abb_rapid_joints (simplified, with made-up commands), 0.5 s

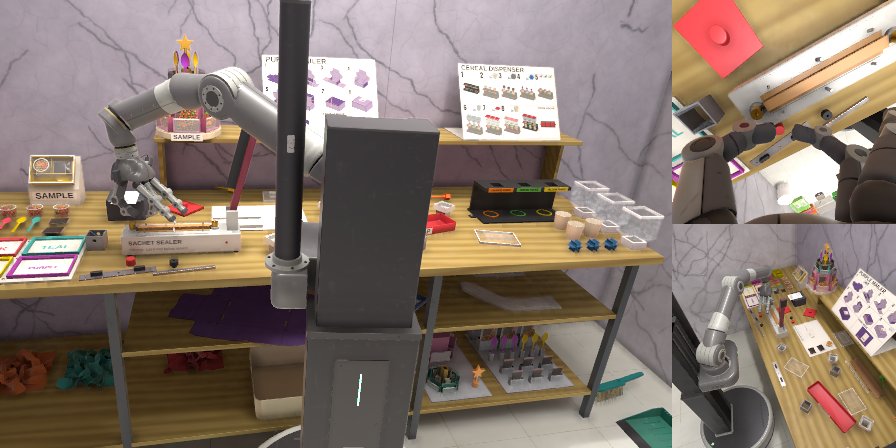R joints -63 57 -8 57 -21 89 141, 415 582 120, -5 -14 -99, -36 -92 15, 19, tips 0 -22 158, 30 125 157, 0 20 161, -30 124 157. Torso joints 734. Base. Camera -1008 149 739, 91 -8 -40, -6 -100 7
MoveAbsJ [-63.4,57.2,-8.4,56.9,-20.7,88.8,141.5], v10, fine, tool0;
g_MoveTo 18.7;
Set_thumb [0.0,-22.0,157.6];
Set_index [30.3,124.6,156.9];
Set_middle [0.0,20.0,160.5];
Set_ring [-30.3,124.5,157.0];
Set_torso [734.1];
Set_base [0.0,0.0,0.0];

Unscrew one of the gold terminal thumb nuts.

MoveAbsJ [-62.5,65.4,-8.3,42.8,-23.2,95.9,136.1], v150, fine, tool0;
Set_thumb [0.0,-21.9,157.7];
Set_index [30.3,124.9,156.4];
Set_middle [0.0,20.2,160.5];
Set_ring [-30.3,124.3,157.0];
